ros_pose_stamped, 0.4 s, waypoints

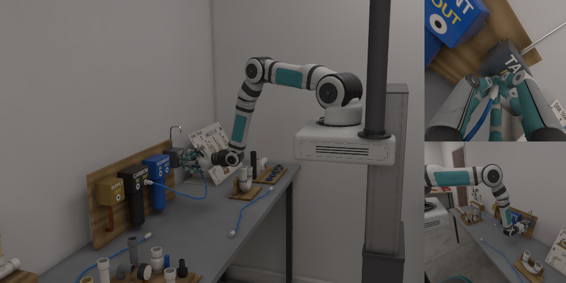R 763 -244 195, 98 -5 -19, -6 -99 -8, 11, tips 0 -14 146, 16 -5 143, 7 10 146, -8 12 146, -14 -6 147. Base. Camera -101 1436 711, 39 -90 -22, -92 -39 -4
pose: {position: {x: 0.7635, y: -0.2442, z: 0.1953}, orientation: {x: -0.770, y: 0.049, z: -0.637, w: 0.009}}
gripper: {position: 0.0110}
thumb: {thumb_x: 0.0000, thumb_y: -0.0138, thumb_z: 0.1461}
index: {index_x: 0.0161, index_y: -0.0051, index_z: 0.1434}
middle: {middle_x: 0.0074, middle_y: 0.0099, middle_z: 0.1463}
ring: {ring_x: -0.0079, ring_y: 0.0120, ring_z: 0.1459}
little: {little_x: -0.0142, little_y: -0.0057, little_z: 0.1466}
base: {forward: 0.0000, left: 0.0000, turn_left: 0.000}

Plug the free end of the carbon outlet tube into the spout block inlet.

pose: {position: {x: 0.7642, y: -0.2448, z: 0.1969}, orientation: {x: -0.757, y: 0.046, z: -0.652, w: 0.011}}
gripper: {position: 0.0000}
thumb: {thumb_x: 0.0000, thumb_y: -0.0039, thumb_z: 0.1401}
index: {index_x: 0.0101, index_y: -0.0034, index_z: 0.1394}
middle: {middle_x: -0.0012, middle_y: -0.0022, middle_z: 0.1374}
ring: {ring_x: 0.0000, ring_y: -0.0004, ring_z: 0.1377}
little: {little_x: 0.0006, little_y: 0.0004, little_z: 0.1373}
base: {forward: 0.0003, left: 0.0001, turn_left: 0.000}
